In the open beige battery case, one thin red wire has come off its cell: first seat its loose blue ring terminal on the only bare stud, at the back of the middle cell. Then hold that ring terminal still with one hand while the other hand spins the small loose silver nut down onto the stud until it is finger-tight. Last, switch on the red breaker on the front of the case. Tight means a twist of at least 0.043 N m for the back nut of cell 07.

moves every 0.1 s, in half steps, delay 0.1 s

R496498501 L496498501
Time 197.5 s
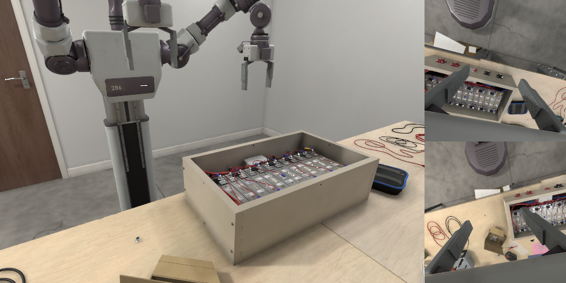C522 R462512409500600500587500550104e400440411 L541535470500600500587500550104e527449529

hold
L500498503
L503496506499500499500
L506494509496502499500
L508492514494502497500
L511492517494502497500
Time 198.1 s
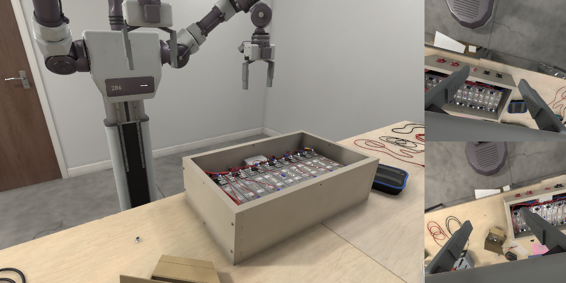C522 R462512409500600500587500550104e400440412 L543534472501600498587501549104e527450532

L514492520493504499500e497506528
L515492521492504497500e495508535
R497500500 L517492523489506497500e497512540
L517494526489506497500e498518544
L518496527487508496500e498524547
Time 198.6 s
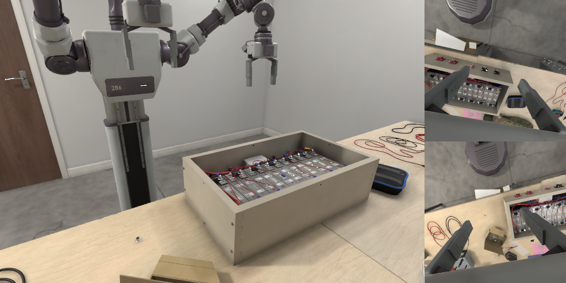C522 R462512409500600500587500550104e401440411 L548533477502599489589503545104e526453543

L518500527487510496500e500530548
L517502526487512496500e500534548
L514506523486512497500e501538547
L513510518484514496500
L511514514483516494500
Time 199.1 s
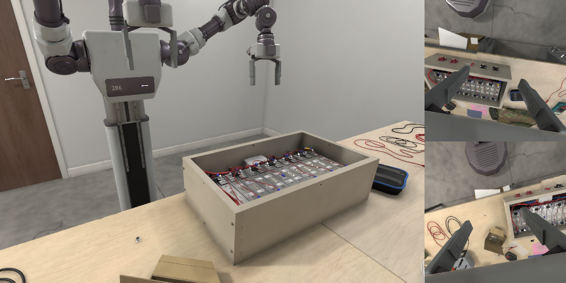C522 R462512409500600500587500550104e401440412 L553534483503597476594506535104e526463557

L506518509483520494500
L504520501483522494500
L501522493483526494500e513562524
L499522482483528491500e517568517
L495522472483530491500e520570509
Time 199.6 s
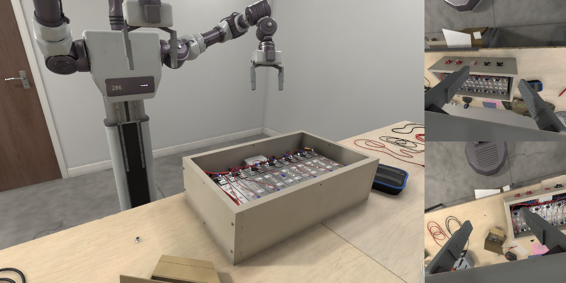C522 R462512409500600500587500550104e400440411 L555540482501592460599505513104e529479566

L492522463483534489500e521568499
L488518456483536486500e523568492
L482516445483540483500e527566479
L479512436485542481500e531562469
L475508426485546479500e534554455
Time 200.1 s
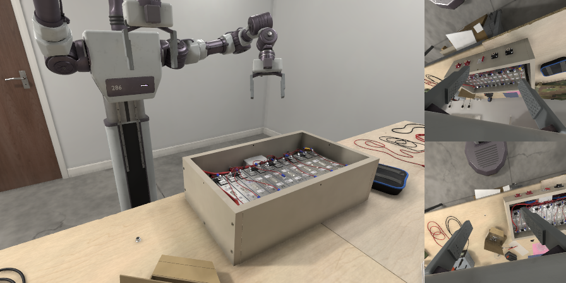C522 R462512409500600500587500550104e400440411 L552545469496585447597492479104e535496563

L472502423486548477500e533544448
L468496419488550473500e533536442
Re506502500 L465492419489552469500e532524435
L463486416489552466500e529512432
L461478415490556462500e529498427
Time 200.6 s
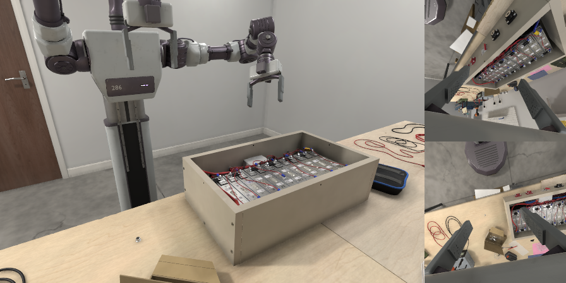C522 R462512409500600500587500550104e400441411 L544545449491580441574466442104e542503548

L460476419493556459500e523482421
L462472428495554455500e519472425
L465468436496552453500e515466429
L469466443498550452500e509458432
L475462449499548450500e503446438
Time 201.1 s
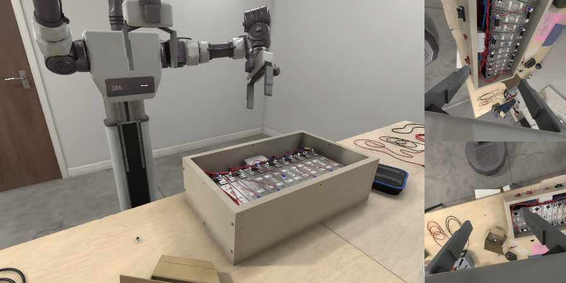C522 R462512409500600500587500550104e401441411 L535538430494581442520444420104e547496529

L482460456502544451500e498438443
L489456463503542449500e492434449
L493454470505538451500e488432456
L499454476505534451500e483432466
L503454483506530452500e479432470
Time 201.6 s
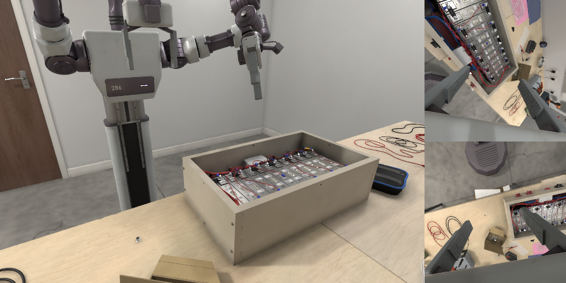C522 R462512409500600500587500550104e401440411 L533528421510582443465449421104e544478517

L507452487506526455500e476434476
L511450492507524456500e475438483
L513452496507520459500e473442487
L514454500507516462500e473448490
L514456503507514465500e473450493
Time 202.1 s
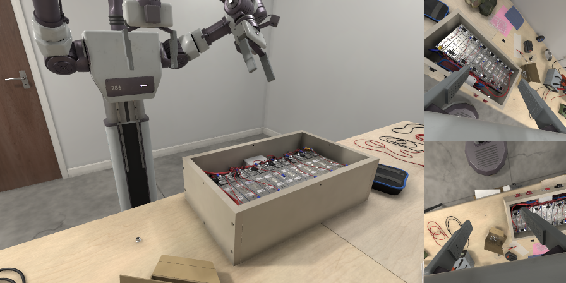C522 R462512409500600500587500550104e401441411 L537516419529578444434474429104e537462514

L514458503507512468500e473456496
L513462504507510473500e476462496
L511466506507508476500e480470497
L510470507506506480500e482474498
L506476506504504484500e486480500
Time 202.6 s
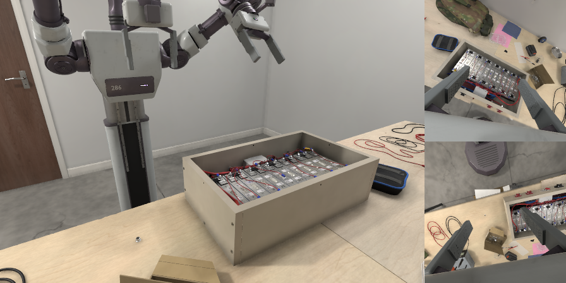C522 R462512409500600500587500550104e401441411 L541507420542573445424495435104e531453514

L504482504503502489500e490486499
L501488504
L499494501500500497500
hold
hold
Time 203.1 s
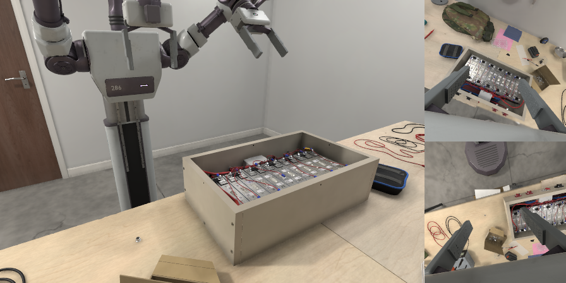C522 R462512409500600500587500550104e401441412 L542504420545571446423500436104e530451514

hold
hold
hold
L493498501
L491496503
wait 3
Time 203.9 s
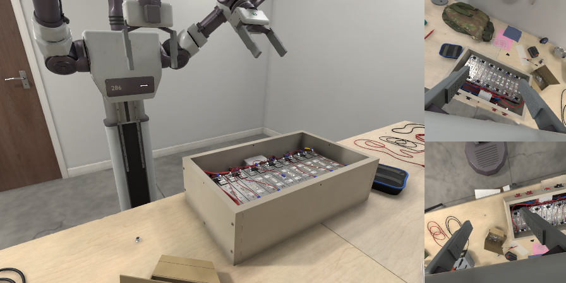C522 R462512409500600500587500550104e401441411 L541504420545571446423500436104e530450514

R496500501 L497500500
R496510501e503512500 L497510500e500512497
R496526501e503528500 L496526501e500528497
R496544501e504544499 L496542501e503544497
R497554500e503552494 L497550500e504550496
R497552500e503550494 L499550501e504550496
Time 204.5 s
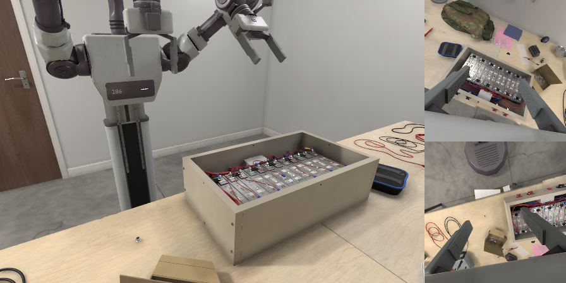C522 R462518409500600500587500550104e401448411 L541511420545571446423500436104e530458514

R496544501e503546497 L496546501e503546497
R497538503e503542500 L496538501e500542497
R497530503e504538507 L496530501e497540497
R496516501e504526510 Le496528499
hold
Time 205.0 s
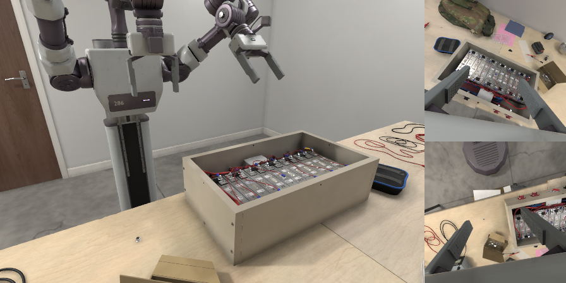C522 R462529409500600500587500550104e401458411 L542522420545571446423500436104e530468514

L496496501
hold
hold
R499500501500454500500e493478524 L503526489499504499460
R499500501500406500500e486464539 L509554475497508497460
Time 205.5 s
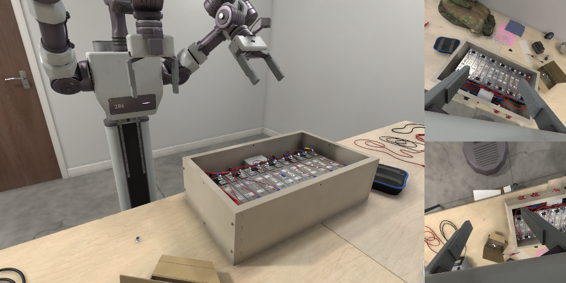C522 R462529409500600500585500552104e400456413 L542522420545571446423500436104e530469514

R496498501500384500500 L514576463496512496460
R496500501500384500500 L517584458493514496460
R496500499500384500500 L517592455492516494460
R497498500500382500500 L516592453492516494460
R496498501500382500500 L515590455492514494460e530568482
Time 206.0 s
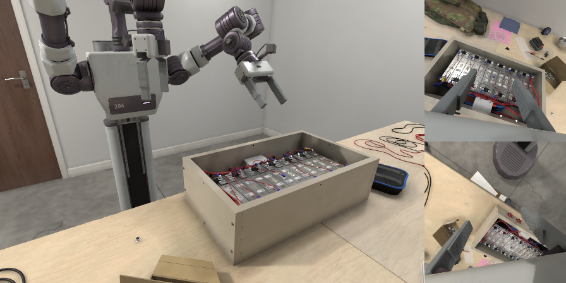C522 R462529409500600500500500600104e398451420 L546543410541566437416500445065e539484508

R496498501500384497500 L515584458493514496464e526564486
R496500501501384499500 L512570466493512496500e520556489
R497498500500384500500 L509550475494510497500
R496498501499382499500 L504528487
R496498501499384499500e503494511
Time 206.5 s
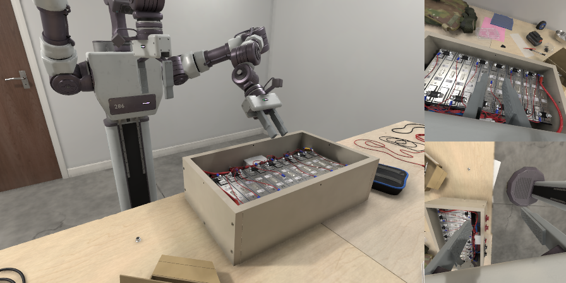C522 R462529409500600500413500550104e396447426 L550561400536562430411500454024e543496506

R496498501500384500500e506500503
R496500501500384500500e508502500
R497500500500382500500e507502499
R497500500500382500500e506504497
R499498501500382500500e506504497
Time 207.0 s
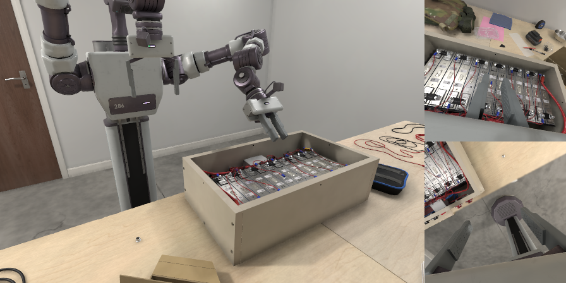C522 R462529409500600500413500450104e396446426 L550562400536562430411500454024e544496506

R494500500500390497460
R479502487499420493460e470500479
R462506473500452486460e441508449
R448508461502470482460e419516431
R441510457502472479460e407524428
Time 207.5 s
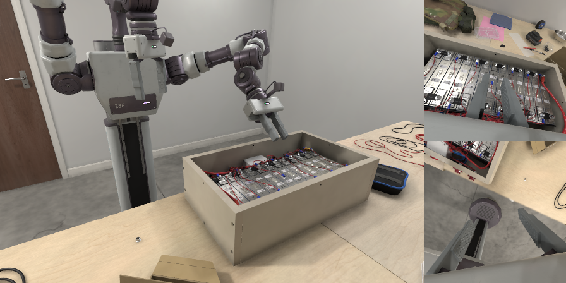C522 R457530406506600501468503405083e385448418 L550562400536562430411500454024e544496506

R441510457502472479461e404528440
R442510458502470479500e404536443
R444508460502470479500e406542447
R442508461502470479500e407544454 L499498501
R441510460502472479500e410546462
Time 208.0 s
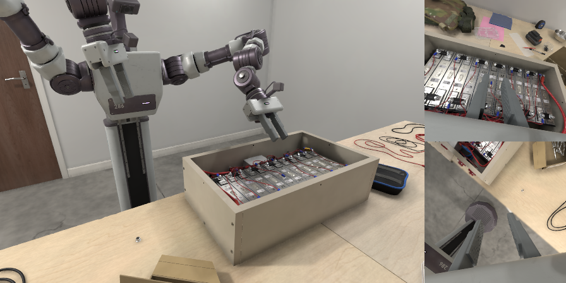C522 R443533395525597506496508400040e359457405 L550562400536562430411500454024e544496506

R441510460502472479500e414556464
R441508460502470479500e420558470
R441508460500470480500e425558475
R442508461500470480500e434558478
R442508461502470479500e441556485
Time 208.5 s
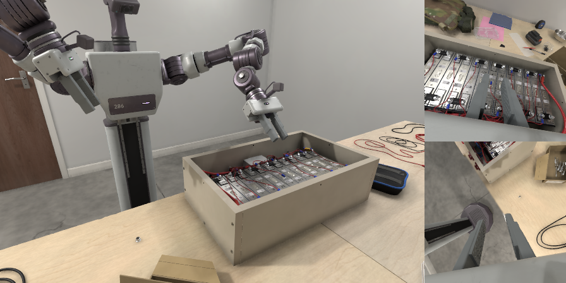C522 R427536384540590516523507403040e337471398 L549562400536562430411500454024e544496506

R442506461502470479500e449554488
R442506464500470480500e461548488
R451506470500474483500e473538490
R461504477500480486500e486528491
R479502487
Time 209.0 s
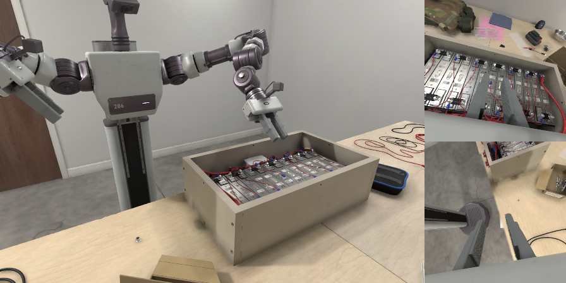C522 R413537375550582528547501412040e326483396 L549562400536562430411500454024e544496506

R494500497500496497500
hold
hold
hold
hold
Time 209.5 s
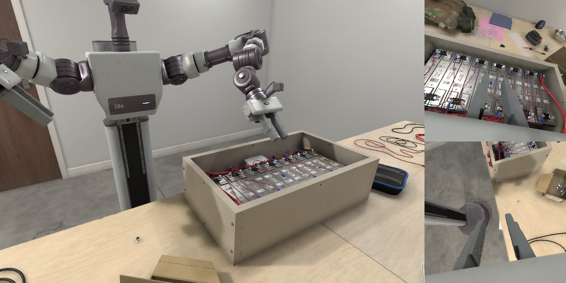C522 R412538374551581530550500413040e326484396 L549562400536562430411500454024e544496506

R499496504
L501498501
hold
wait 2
L501522496e506524489
L504546490e510544485
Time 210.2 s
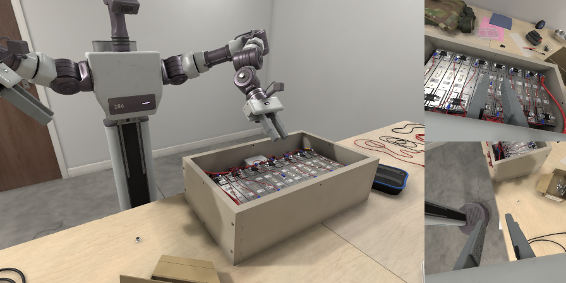C522 R412537374551581529550500413040e326483396 L550562400536562430411500454024e544498506

L507562487
L507558487
L506554489
R497498503 L504544493
L501526496
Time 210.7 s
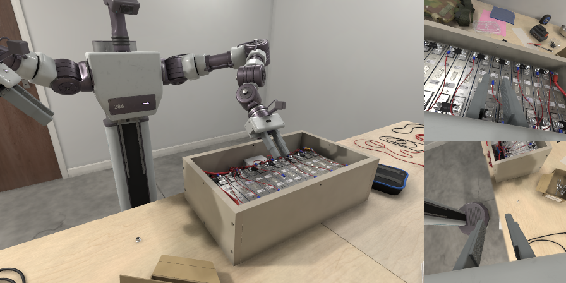C522 R412538374551581530550500413040e326484396 L552577396536562430411500454024e546507501

hold
hold
hold
hold
L500512494500496500490
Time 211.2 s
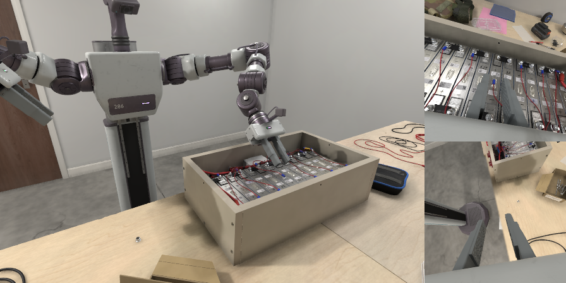C522 R412537374551581529550500413040e326484396 L552579396536562430411500454024e546508501

L502524487500492500500
L503528486500492500500
L503522489499494499500
L500518494
L501514499
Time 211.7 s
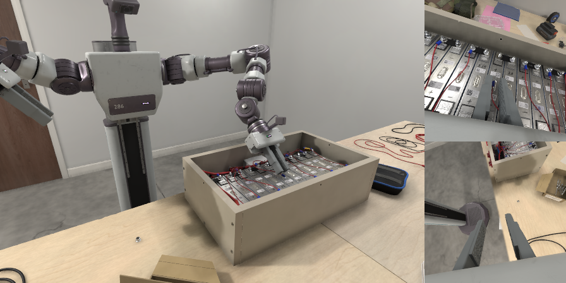C522 R412538374551581530550500413040e326484396 L552585392540561432414500450014e545511495

R499498504 L503508500
hold
hold
L497498503500500500486
hold
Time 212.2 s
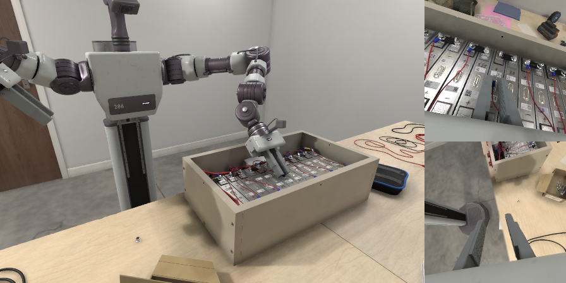C522 R412537374551581529550500413040e326484396 L553587392540561432414500450012e545512494

hold
hold
hold
hold
hold
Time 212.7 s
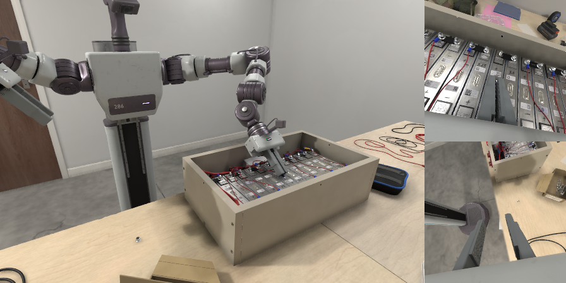C522 R412538374551581530550500413040e326484396 L553587392540561432414500450004e545512494

hold
L501476496500502500500
L504454490
L507440487500504500500e494466497
L507442485500504500500e493466493
L514454475500504500500
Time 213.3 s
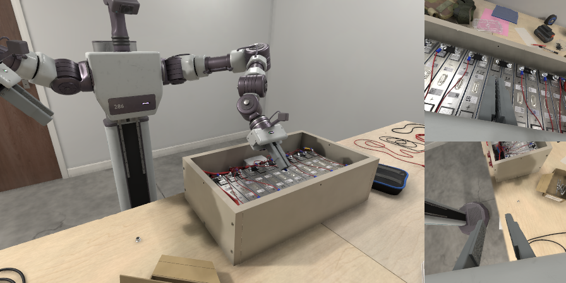C522 R412537374551581530550500413040e326483396 L554578390538561431412500452004e544506495

L519470465
L522492462
L520510466
L513524479
L507528490
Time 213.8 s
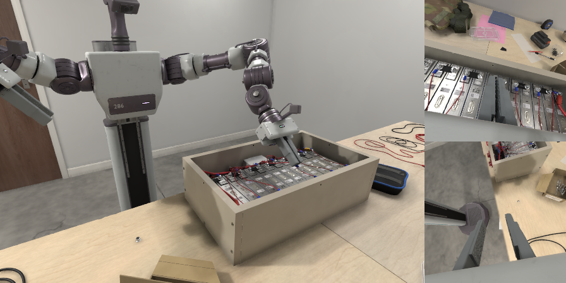C522 R412538374551581530550500413040e326483396 L558575381537562431412500453004e542507488

L503532497
L503530497
L500520500
hold
hold
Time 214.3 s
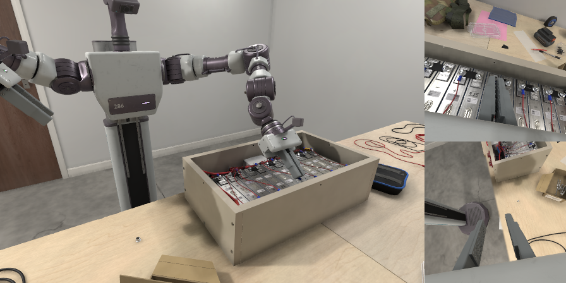C522 R412538374551581529550500413040e326483396 L559582379537561431412500453004e542511487

hold
L500498503
hold
L503500503
hold
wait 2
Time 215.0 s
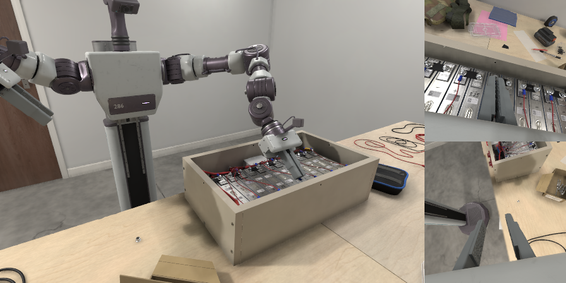C522 R412538374551581530550500413040e326483396 L560582379537562431412500453004e542511487

hold
L499498501
hold
hold
L499496501
L499496499
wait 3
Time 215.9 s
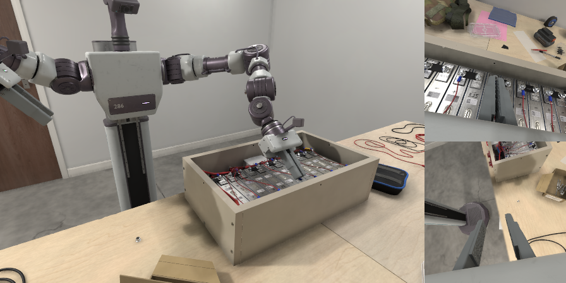C522 R412538374551581530550500413040e326483396 L559581379537562431412500453004e542511486

L499500504
L500500506
hold
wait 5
L499504501
L499510501
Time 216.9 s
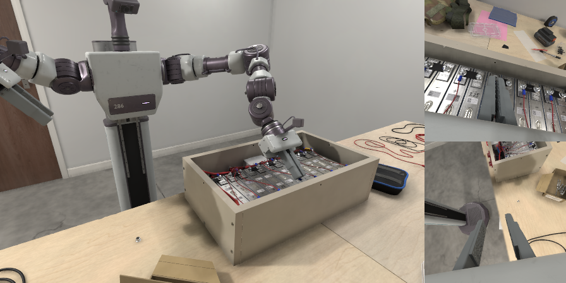C522 R412537374551581529550500413040e326483396 L559582379537562431412500453004e542511487

L499514501
L500512500
hold
L500502503
hold
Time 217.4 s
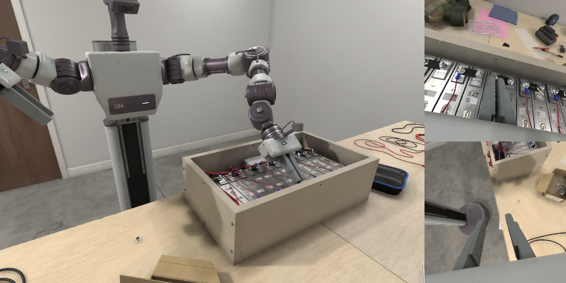C522 R412537374551581529550500413040e326483396 L559585379537561431412500453004e542513486

hold
L500498503500500500510
L500498503500500500508
hold
L499498501
L496488507
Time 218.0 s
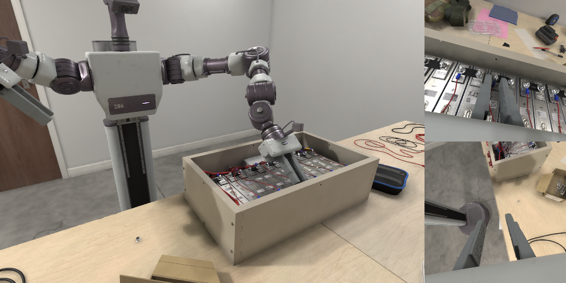C522 R412538374551581530550500413040e326483396 L560585379537562431412500453016e542513486

L489472517e500480508
L480456522500500500510e500468514
L467446524
L455438525
L442432526
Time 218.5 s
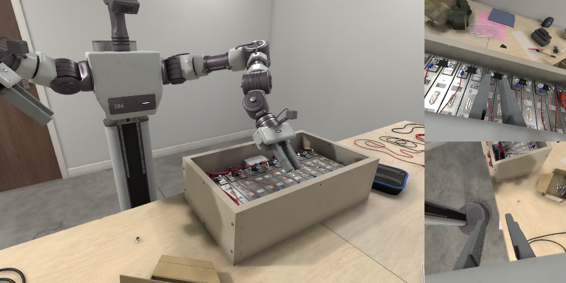C522 R412537374551581529550500413040e326483396 L553574384537561430412500453024e543505491

L429432522
L415440511500502500500
L405456498500506500500e473454462
L400472484500508500500
L397486472501510501500
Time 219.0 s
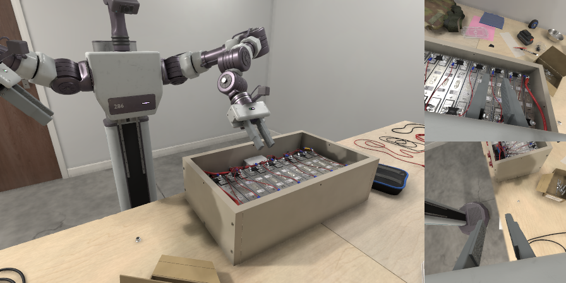C522 R412538374551581530550500413040e326484396 L532561386535561429410500456024e538494486

L396494468501510501500
L396496468500510500500
L396496468500512500500e448480425
L396496468500512500500e444480429
L398496468500510500500e440482430
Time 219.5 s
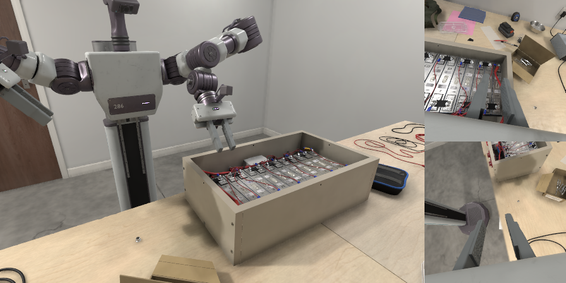C522 R412538374551581529550500413040e326483396 L505560377528562426406500465024e525488468

L398496468500510500500
L398496468500510500500
L398498471500510500500
L398496468500512500500
L398496468500512500500
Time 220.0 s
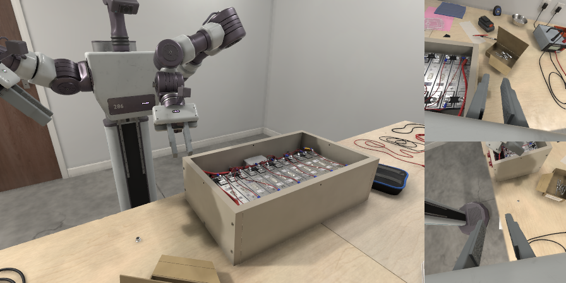C522 R411538374551581530550500413040e326484396 L478560369521562424404500473024e508485452

L398498468499512501500e430500451
L405516472499510501500
L417540475500508500500
L438568482500506500500
L466588488
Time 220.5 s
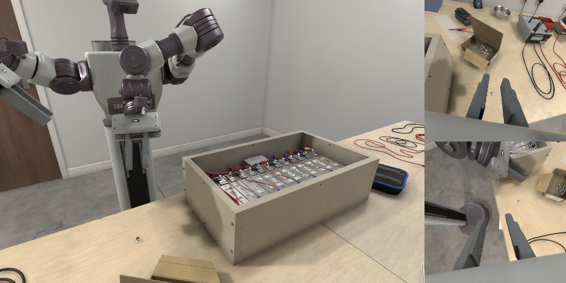C522 R411538374551581529550500413040e326483396 L455567362515562423402500481024e492491440

L486596497
L496592501e490570476
L497588503e492566480
L500584503e496566484
L499574504e497558489
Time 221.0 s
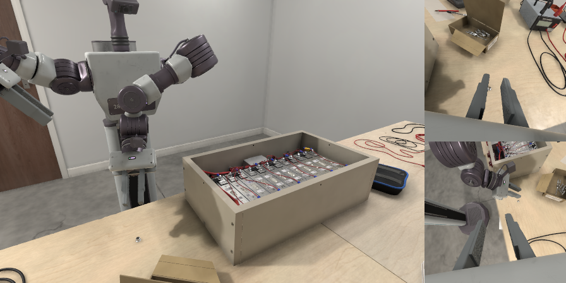C522 R412537374551581529550500413040e326483396 L453591360515562423402500481024e489508433

L500564503e497548494
L501542504
L501518504
hold
hold
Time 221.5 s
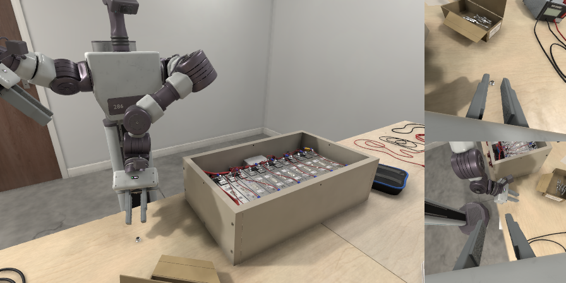C522 R412538374551581530550500413040e326484396 L453601361515562423402500482024e488515432

L501514493500500500495
L504528484
L504532482
L503526486e501532499
L501522493e506534503
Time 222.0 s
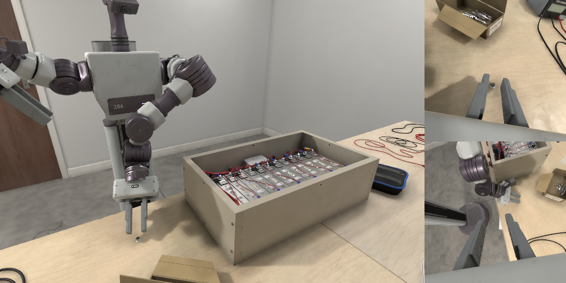C522 R412538374551581530550500413040e326483396 L454607357515562423402500482024e488520432

L503518497e506528503
L501510499e506520500
Le503512500
L500498503
L501496504500500500481
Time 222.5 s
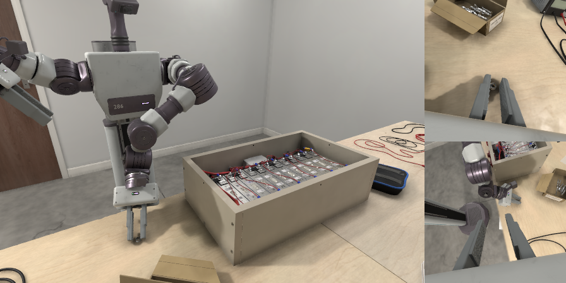C522 R411538374551581530550500413040e326484396 L454610356515562423402500482019e489525432

hold
hold
hold
hold
hold
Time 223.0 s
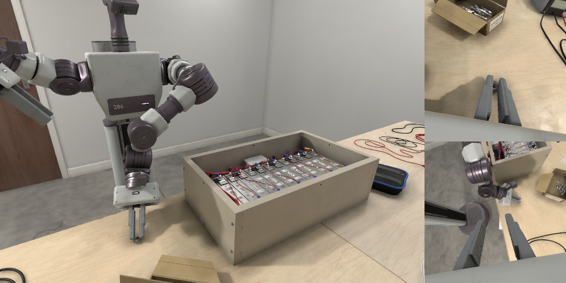C522 R412538374551581530550500413040e326484396 L454610356515562423402500482011e489525432

hold
hold
L500470503
L499440504
L499414504
L499404504e503436506
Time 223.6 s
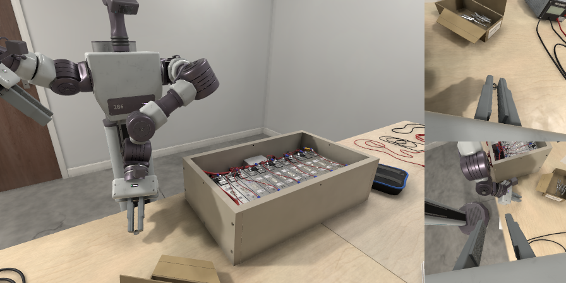C522 R412538374551581530550500413040e326484396 L454600356514562423402500482011e491518433

L500398503e500426508
L499398504
L500400506
L503398506
L510400507
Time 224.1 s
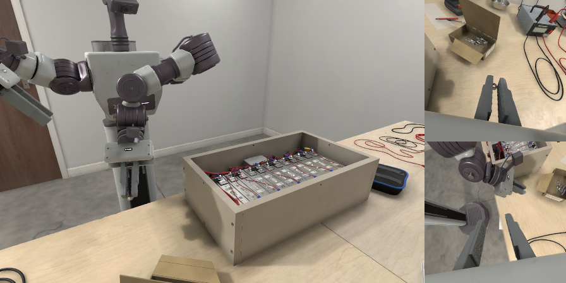C522 R411538374551581530550500413040e326484396 L454574357514562423402500482011e492500436

L524408510
L555434519500494500500
L582462526500488500500
L596488529500486500500e553490534
L599500529500486500500e556496537
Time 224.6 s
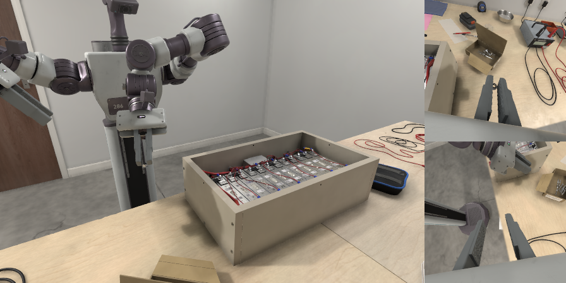C522 R412537374551581530550500413040e326483396 L469560361519562424403500475011e502490445

L602504529500486500500e559502540
L600504531500488500500
L600504531499488499500
L599506532499486499500
L600506531500486500500
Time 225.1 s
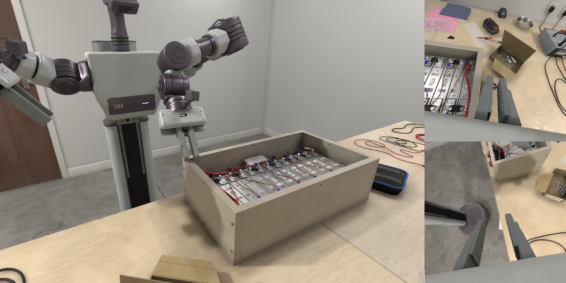C522 R412538374551581530550500413040e326484396 L495561368528561426407500464011e517492456

L600504531500488500500
L600504531500488500500e549512553
L599504532500488500500
L599502532500486500500
L600506533500486500500
